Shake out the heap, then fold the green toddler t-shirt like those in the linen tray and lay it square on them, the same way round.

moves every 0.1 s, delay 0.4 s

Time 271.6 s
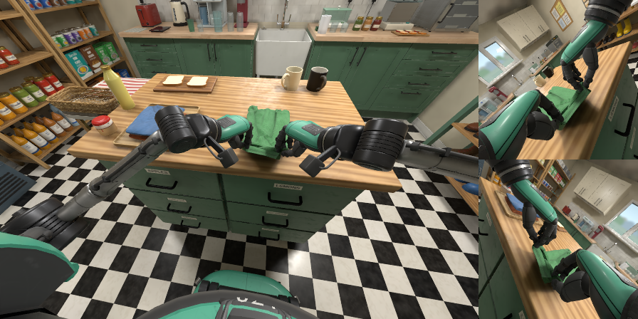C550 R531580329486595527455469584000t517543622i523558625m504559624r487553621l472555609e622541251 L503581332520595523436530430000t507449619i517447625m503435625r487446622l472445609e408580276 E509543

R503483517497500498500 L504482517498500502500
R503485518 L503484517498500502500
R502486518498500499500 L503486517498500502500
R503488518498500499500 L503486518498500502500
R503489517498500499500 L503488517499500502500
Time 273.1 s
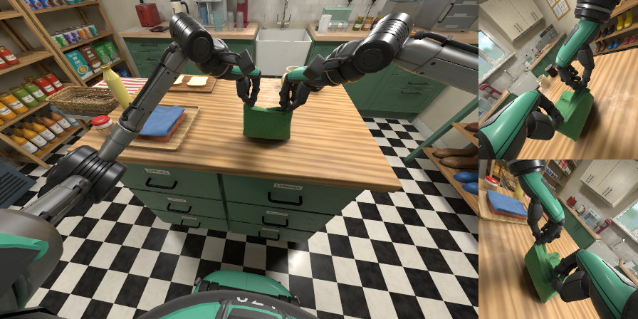C550 R535561351492598515454483587000t517543622i523558625m504559624r487553621l472555609e613532266 L506561354512598513433518428000t507449619i517447625m503435625r487446622l472445609e425566296 E509543

hold
hold
B505500500
B513500500
B521500500
B527500500
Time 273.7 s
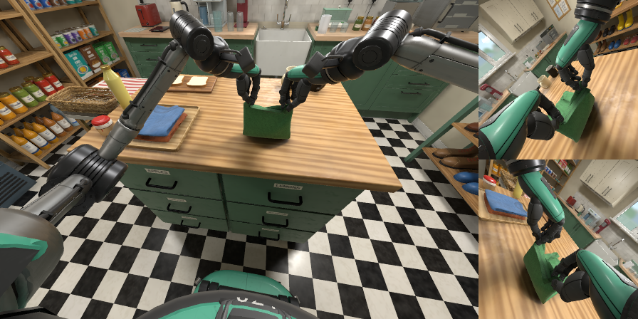C550 R535561351492598516454482587000t517543622i523558625m504559624r487553621l472555609e613532266 L506561355512598513433518428000t507449619i517447625m503435625r487446622l472445609e425567296 E509543

B532500500
B535500500
B535500500
B532500500
B527500500
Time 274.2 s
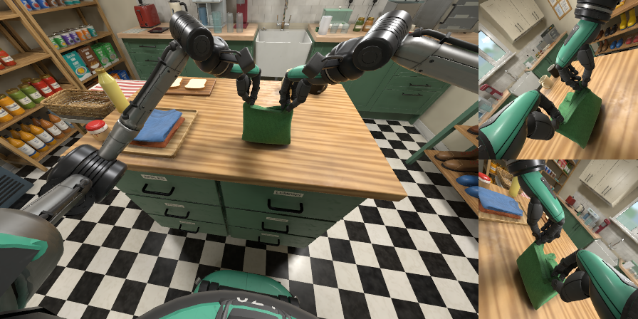C550 R535561351492598516454482587000t517543622i523558625m504559624r487553621l472555609e613532266 L506561355512598513434518427000t507449619i517447625m503435625r487446622l472445609e424567296 E509543

B520500500
B511500500
hold
hold
hold
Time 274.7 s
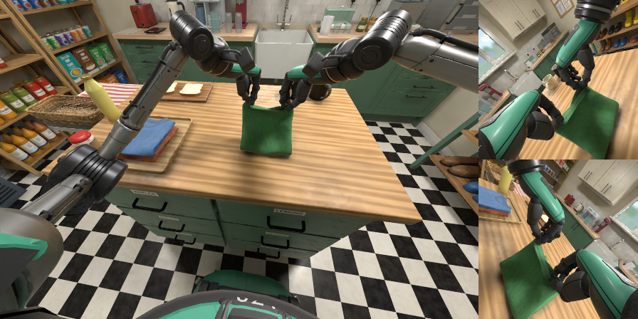C550 R535561351492599515454483587000t517543622i523558625m504559624r487553621l472555609e613532265 L506561354512598513433518427000t507449619i517447625m503435625r487446622l472445609e424566295 E509543

hold
hold
hold
hold
R500499499
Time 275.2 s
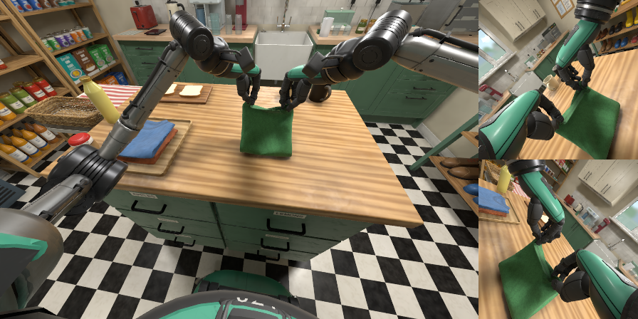C550 R535561351492598516454482587000t517543622i523558625m504559624r487553621l472555609e613532267 L506561355512598513433518428000t507449619i517447625m503435625r487446622l472445609e425567297 E509543

hold
hold
hold
R501501504 L501501504
R501503508499500499500 L502503508499500501500
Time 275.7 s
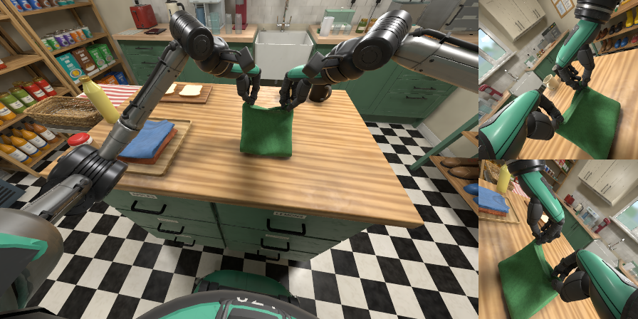C550 R535561351492598516454482587000t517543622i523558625m504559624r487553621l472555609e613532267 L506561355512598513433518428000t507449619i517447625m503435625r487446622l472445609e425567296 E509543

R502505512498500499500 L503505512498500502500
R502506515497500499500 L503506515498500502500
R503507517497500499500 L503507517498500502500
R503509518497500498500 L504509518498500502500
R503511519497500498500 L504511519498500503500
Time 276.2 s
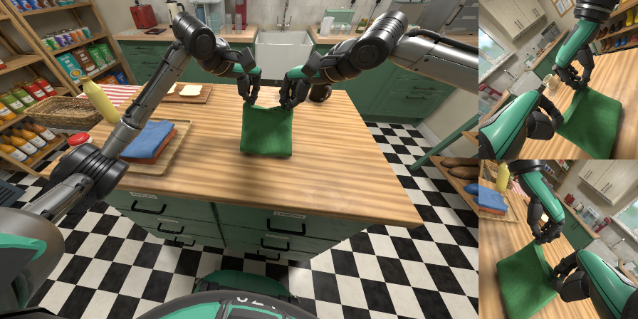C550 R536563355493599514454485587000t517543622i523558625m504559624r487553621l472555609e611532268 L507563358511599511433515427000t507449619i517447625m503435625r487446622l472445609e426566297 E509543

R503512520497500498500 L504512520497499503500
R504514520497500498500 L504514520497499503500
R503516520497500498500 L505516520498500503500
R503517520497500498500 L505518519498500503500
R503518519497500498500m500493497 L504519519497500503500
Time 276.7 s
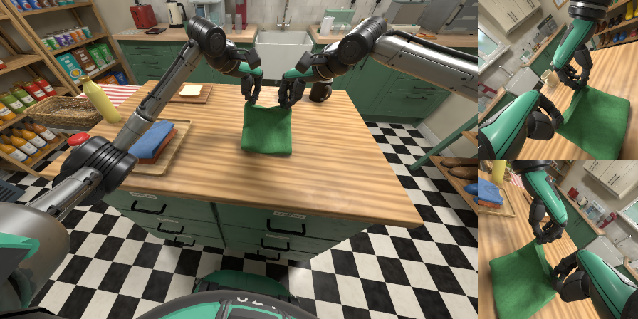C550 R537568365496600508454491588000t517543622i523558625m504559624r487553621l472555609e605533274 L509568368506600506433508426000t507449619i517447625m503435625r487446622l472445609e432563300 E509543

R503519517497500498500 L504519517497500503500
R503519516497500498500 L503519516498500503500
R502517514496501498500e483501511 L503518514498500503500
R501516512496501498500 L503517512497500503500
R501515511496500497500 L502516510497499503500
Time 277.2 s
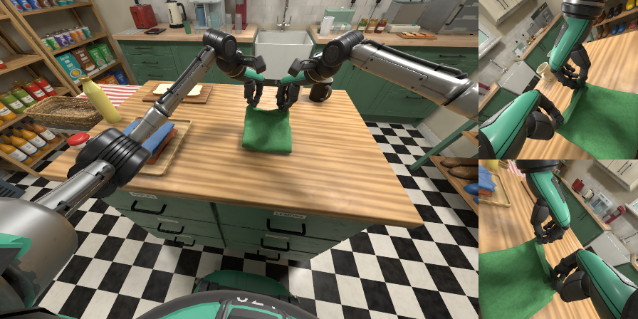C550 R539577374499600501453499588000t516543622i523558625m504559624r487553621l472555609e597536280 L510578377501600500432501426000t507449619i517447625m503435625r487446622l472445609e439561302 E509543

R501514509497500498500 L502514508498499503500
R501512507497500498500 L502512507498500503500
R501510505 L501510505
R501506502499500499500 L501505503499500501500
L500502501
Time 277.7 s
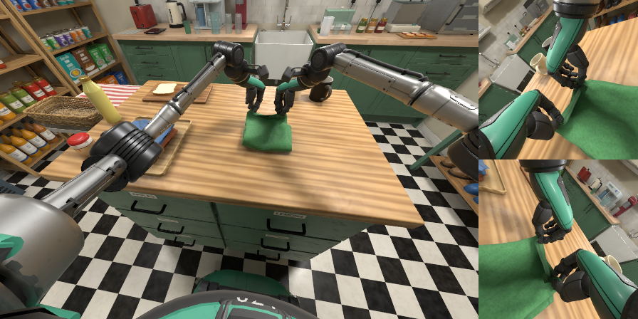C550 R539585379503600494454506588000t516543622i523558625m504559624r487553621l472555609e588538285 L511585382496600495433494426000t507449619i517447625m503435625r487446622l472445609e446558304 E509543

R500499500
hold
hold
hold
hold
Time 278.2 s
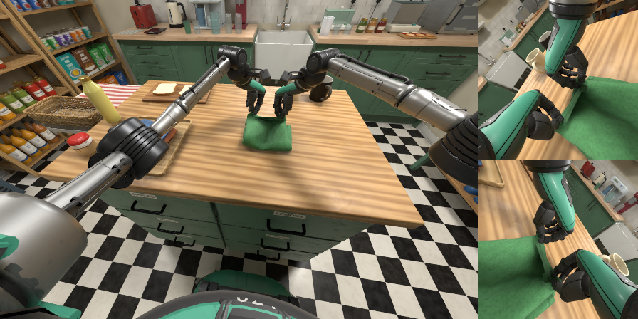C550 R540588380504600492454509588000t516543622i523558625m504559624r487553621l472555609e585539287 L512588384494600493433491426000t507449619i517447625m503435625r487446622l472445609e449557304 E509543

R501502500 L500502499
R502504500 L501504500
R502508500499500499500 L502507500
R503509500 L502508500499500501500
R503510500 L502510500
R503509500 L503509500
R503509500499500500500 L503508499
